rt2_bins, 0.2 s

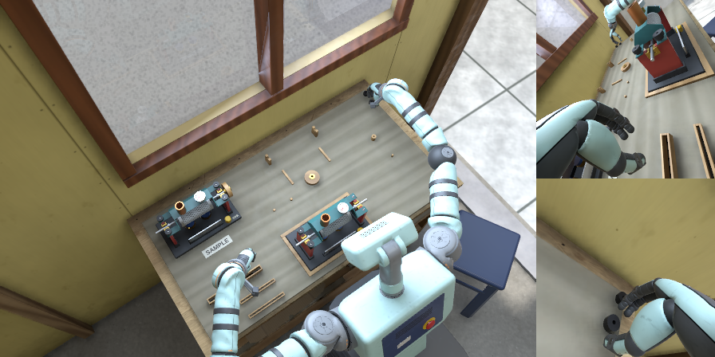R 751 -486 41, 0 0 -100, 95 -30 0, 35, tips 13 15 104, 20 63 106, 6 62 105. L 440 291 134, 0 0 -100, -62 79 0, 29, tips 13 -19 104, 20 -60 106, 6 -60 106. Base. Camera 45 435 1609, 37 -22 -90, -55 -83 -3

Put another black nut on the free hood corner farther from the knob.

0 129 128 124 128 128 128 158 128 131 127 128 126 127 128 126 127 128 128 128 128 128 128 163 128 128 128 128 128 128 128 128 128 128 128 128
